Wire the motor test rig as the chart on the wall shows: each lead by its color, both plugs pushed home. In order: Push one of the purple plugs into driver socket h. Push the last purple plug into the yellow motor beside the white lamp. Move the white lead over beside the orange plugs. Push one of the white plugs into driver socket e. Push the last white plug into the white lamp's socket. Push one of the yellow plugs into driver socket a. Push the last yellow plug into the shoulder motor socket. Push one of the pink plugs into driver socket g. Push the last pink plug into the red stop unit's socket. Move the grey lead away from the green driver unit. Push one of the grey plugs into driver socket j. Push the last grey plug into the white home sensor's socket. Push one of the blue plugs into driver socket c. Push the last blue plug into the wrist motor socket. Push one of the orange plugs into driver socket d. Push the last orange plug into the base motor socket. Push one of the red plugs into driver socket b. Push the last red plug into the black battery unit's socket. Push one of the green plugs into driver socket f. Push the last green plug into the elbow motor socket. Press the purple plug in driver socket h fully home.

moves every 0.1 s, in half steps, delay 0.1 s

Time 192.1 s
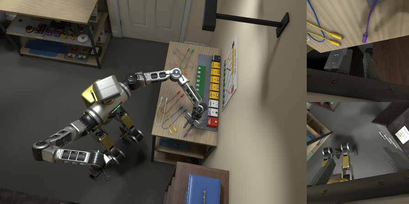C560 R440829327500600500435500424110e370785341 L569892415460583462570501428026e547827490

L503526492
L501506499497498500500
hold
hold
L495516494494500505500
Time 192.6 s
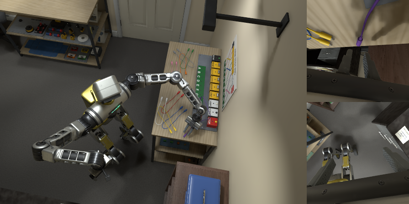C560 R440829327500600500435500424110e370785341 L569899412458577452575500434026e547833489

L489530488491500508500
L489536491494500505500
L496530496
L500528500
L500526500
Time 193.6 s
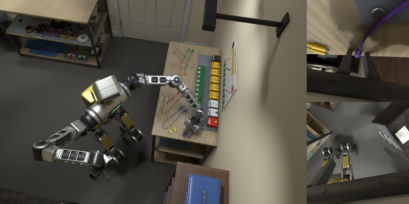C560 R440829328500600500435500424110e371785341 L568908410455573448575500434026e547839486

hold
hold
hold
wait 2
L503472506507508493500
L509436513515518486500e503444500
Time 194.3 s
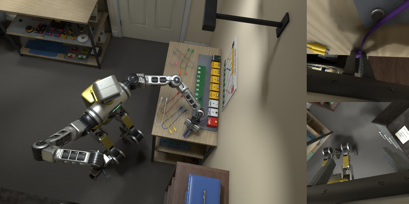C560 R440829328500600500435500424110e371785341 L568908410454572448575500434011e547839486

L522416529521528478500
L531426545524534473500
L543442558524536470500
L551454567522538468500
L554466573520538465500
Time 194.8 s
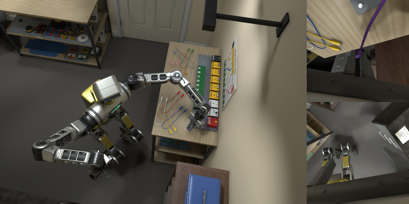C560 R440829327500600500435500424110e371785341 L574890419461588472557499418011e547825485

L557472576518538464500
L558478577515538464500
L558480577513538464500
L559484579508536462500
L559486579506536462500
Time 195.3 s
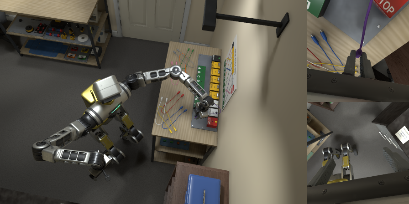C560 R440829327500600500435500424110e371785341 L589883440487599497524500403011e545818492

L562490579504538461500e479494566
L562490579501538460500
L562490579497536462500
L562492579494536462500
L562494576493536460500
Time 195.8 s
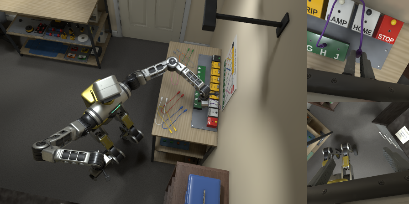C560 R440829327500600500435500424110e370785341 L605880461522598497490500400011e539819510

L562494576491536461500
L562496576487538463500
L560500576484538465500
L554506570484534468500
L551508564484532471500
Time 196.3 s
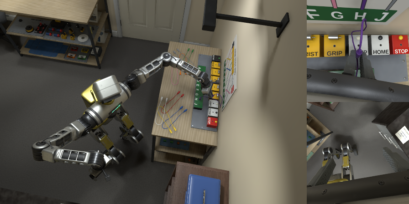C560 R440829328500600500435500424110e370785341 L622879481549584476457499410011e530827526

L545516554484528474500
L537530542485524478500
L527536532489520483500
L516522518495512488500
L507506504497504494500
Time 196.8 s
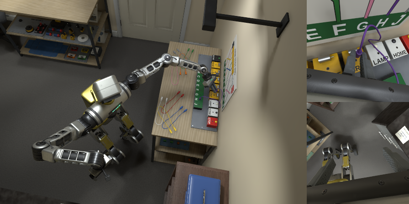C560 R440829327500600500435500424110e370785341 L632885495557568453437499423011e531830524

hold
L499500499
hold
L497502500
L490512493
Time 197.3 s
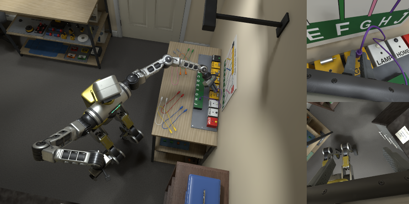C560 R440829327500600500435500424110e370785341 L633886496558566451435500424011e532831523

L483522488501500501500
L488526492
L494524497
L499522499
L500522500
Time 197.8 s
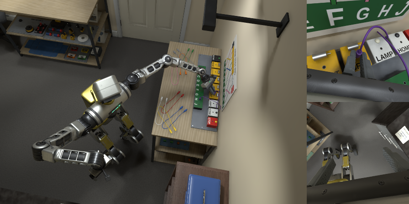C560 R440829327500600500435500424110e370785341 L631891494557566452435500424011e531831524

L500526500
L499532499
L499530499
hold
hold
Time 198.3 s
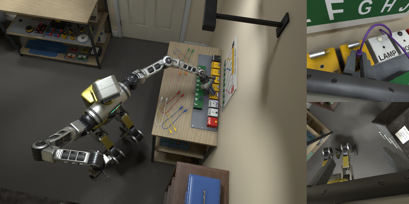C560 R440829327500600500435500424110e370785341 L631894494559564451436500423011e532833523

L499508499
L499498499
L499496499
hold
hold
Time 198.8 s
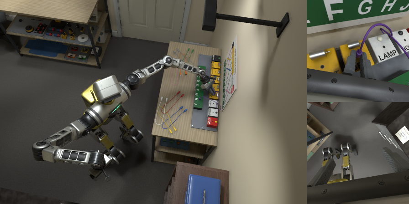C560 R441829328500600500435500424110e370785341 L631894494557566452435500424011e532832523

L497496500500500500514
hold
hold
hold
L497496503
L481472518
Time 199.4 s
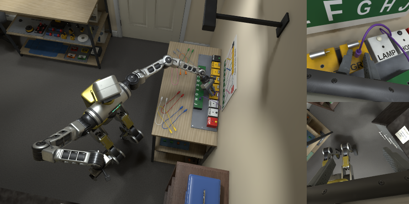C560 R440829327500600500435500424110e370785341 L630894494557566452435500424025e531832524

L461446534
L444426549
L437418553
L432418553501500504500
L425422545504502507500
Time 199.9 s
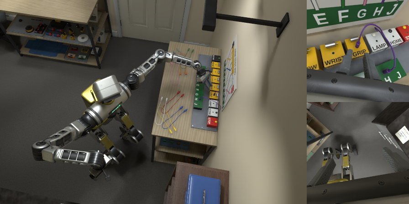C560 R440829328500600500435500424110e370785341 L620879503558566452436501423025e517831537

L410438524505502509500
L395458496507500510500
L389476466508500512500
L393490444508502512500
L408498422507502510500e461484511
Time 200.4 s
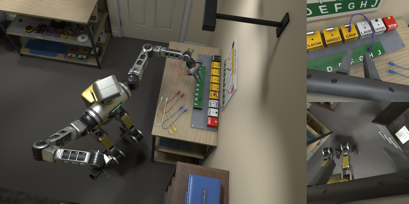C560 R440829328500600500435500424110e371785341 L598865508554572456436500423025e496830548

L420500408507502510500e484486504
L423498402508502512500e500486500
L421496409508502512500e509486497
L422490431505500509500e500494500
L429486456504500507500
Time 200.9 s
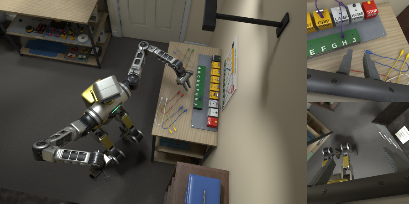C560 R440829327500600500435500424110e371785341 L573864484546580462435500424025e492826549

L455492479
hold
L499500499
hold
L500500500 B500500499
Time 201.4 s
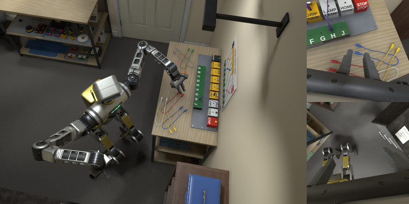C560 R440829327500600500435500424110e370785341 L563862478543582463436500424025e490826550

B500500495
B500500487
B500500477
B500500468
R499500499 L500500497 B500500459
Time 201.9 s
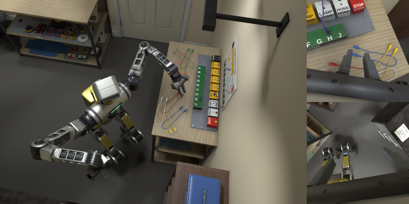C560 R436829327500600500432500426110e367785343 L564862473542582462433500426025e494826547

R497500500 B500500451
B500500443
B500500437
B500500431
L501500499 B500500426
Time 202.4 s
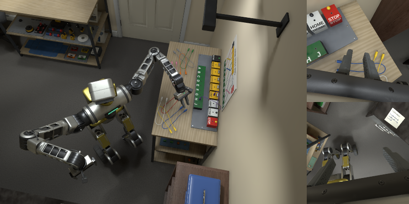C560 R414829328500600500420500440110e349785357 L567862446534582455420500440025e513826533

B500500422
L499500499 B500500419
B500500417
B500500417
B500500418
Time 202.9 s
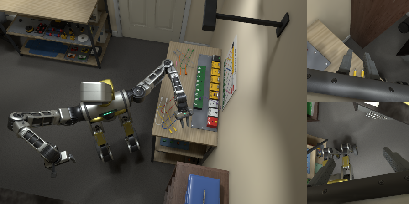C560 R381829337500600500406500466110e327785383 L562862405519583447406500466025e535826504

B500500420
B500500423
B500500427
B500500431
B500500437
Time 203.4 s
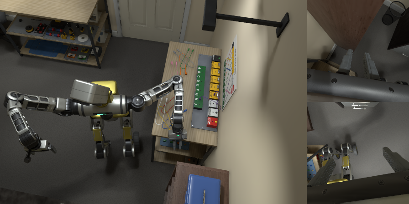C560 R352829355500600500400500495110e314785415 L545862368503583444400500494025e548826470

B500500444
L501500501 B500500452
B500500461
B500500470
R501500499 B500500479
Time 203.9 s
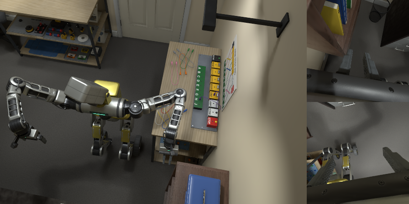C560 R336829371500600500401500515110e311785438 L528862346492583444401500514025e551825446

L501500501 B500500488
R501500499 B498500496
L501500501 B489500500
B476500500
B463500500
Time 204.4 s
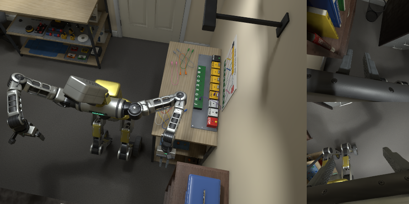C560 R334829376500600500402500519110e311785444 L525862344489583445402500518025e552826443

B452500499
L501498501 B444500499
B439500500
B436500500
B436500500
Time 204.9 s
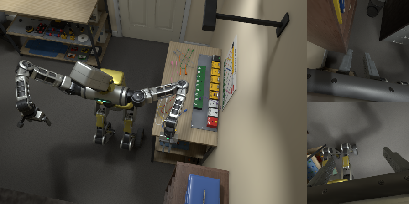C560 R338829398500600500402500519110e316785469 L529862366489583445402500519025e556826468

B439500499
B446500500
B455500500
B466500500
B479500500
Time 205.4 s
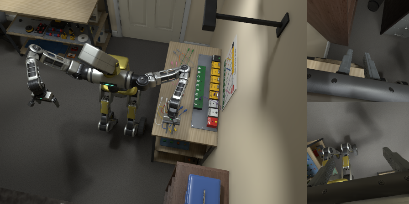C560 R344828432500600500402500519110e322785500 L536862400489582444402500518025e562826498

B491500500
B499500504
B501500513
B501500523
L501500501 B500500532
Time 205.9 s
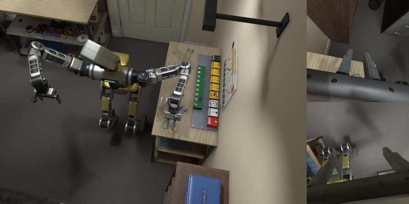C560 R346829436500600500402500517110e323785503 L538862406490582444401500517025e563826506

R501500499 B499500541
L501500501 B499500549
B499500556
B500500563
R501500499 B500500569
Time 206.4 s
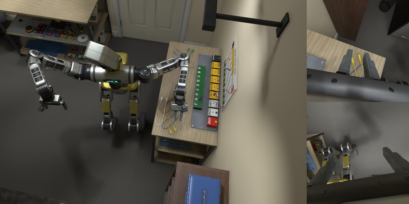C560 R359829422500600500400500501110e325785485 L553862423499582443400500501025e561826526

B500500574
L501500501 B500500578
B500500581
B500500582
B500500583
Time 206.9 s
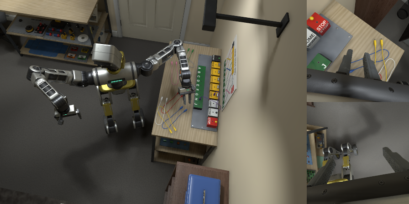C560 R385829403500600500403500474110e335784454 L571862458515582445404500474025e551826559

B500500583
B500500581
B500500578
B500500574
B500500570
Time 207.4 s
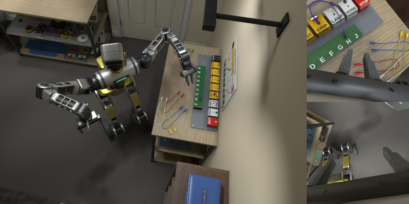C560 R418829391500600500416500446110e356784425 L579862500530582452416500446025e530826590

B500500564
B500500558
B500500550
R499500499 L500500497 B500500542
B500500533
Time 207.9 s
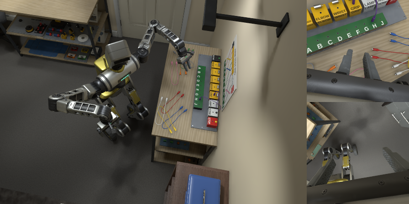C560 R445829389500600500430500428110e376784408 L577862532541582460430500428025e508826608

B500500524
B500500515
R497500500 L500500497
hold
hold
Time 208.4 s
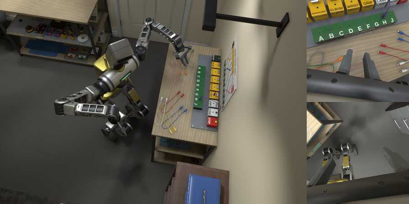C560 R454829390500600500436500423110e384785403 L574862542544582464437500423025e500826613

hold
L497502494500500500494
L490508463504496504500
L480516429508494509500
L468526401510492510500
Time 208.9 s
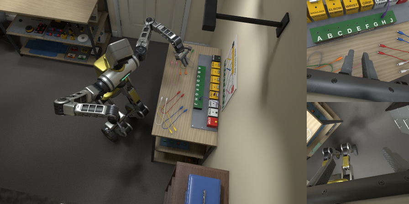C560 R454829390500600500436500423110e384785403 L574862541543583464437500423019e504825612

L457530389509490513500
L449530386511488515500
L446530386511488515500
L443530389508488514500
L440530389508490514500e606532361
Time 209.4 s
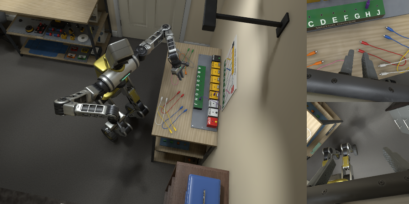C560 R454829390500600500436500423110e384785403 L564869513536590476444500417019e536828594

L440530389508490514500e586526349
L440528389508490514500e565524344
L438530389509490516500e545522343
L436530390508490517500
L436530390507490516500
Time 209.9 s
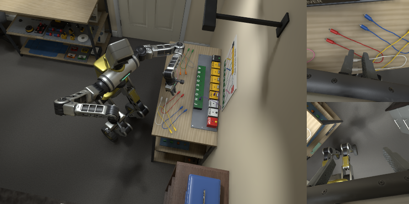C560 R454829390500600500436500423110e384785403 L547878481524596488453500412019e558836555

L436530390507490516500
L435530389507490516500
L433532390507490516500
L433536393504490516500
L437544400504490516500
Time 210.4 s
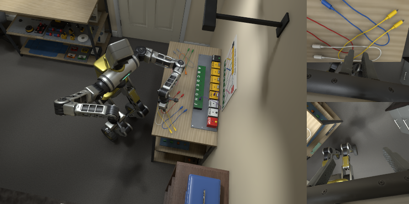C560 R454829390500600500436500423110e384785403 L530886451511599497462501408019e555842518

L453558423502492514500
L469566449501494510500
L485544475500498506500
hold
hold
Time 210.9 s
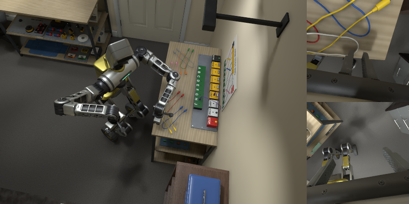C560 R454829390500600500436500423110e384785403 L519899434500600501468501405019e545849501

hold
hold
L501526501500494500500
L501548501500488500500
L501552501500490500500
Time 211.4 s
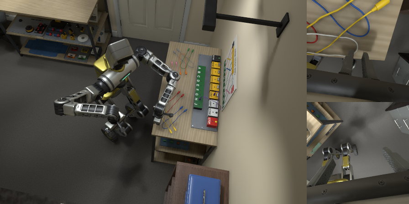C560 R454829390500600500436500423110e384785403 L519901434500600500469500405019e545850501

L501538499
L500520500
L500506500
hold
hold
L500504500500500500480
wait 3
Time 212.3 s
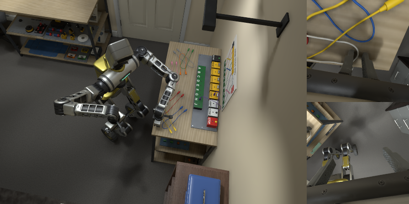C560 R454829390500600500436500423110e384785403 L520909434500600500474500404019e544853502

hold
hold
hold
hold
hold
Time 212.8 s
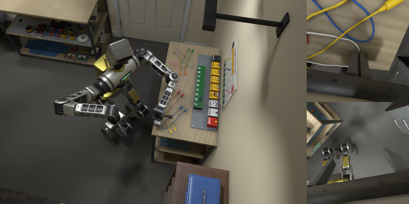C560 R454829390500600500436500423110e384785403 L520909434500600500474500404002e544853502

hold
L501480501
L504452504
L511420506
L518402511
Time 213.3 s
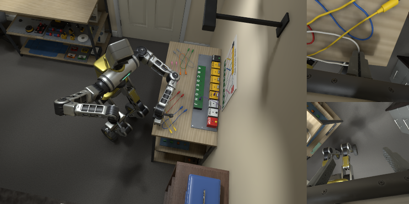C560 R454829390500600500436500423110e384785403 L520905434500600500473500404002e545851502

L525392515
L529392519e523430516
L533392521e522418518
Re501500499 L535392522e519408523
L533392521e512400524
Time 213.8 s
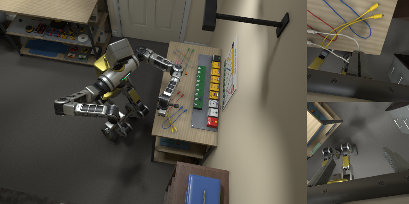C560 R454829390500600500436500423110e384785403 L527874439500600500473500404002e550835505

L532392520e505402526
L526396517e495410518
L519404512e488416517
L511422506e484428512
L504444502e484446507
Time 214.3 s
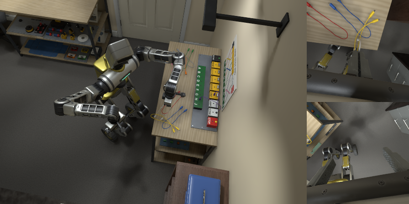C560 R454829390500600500436500423110e384785403 L534847443500600500474500404002e551810512

L500472500e491472503
L500492500
hold
hold
hold
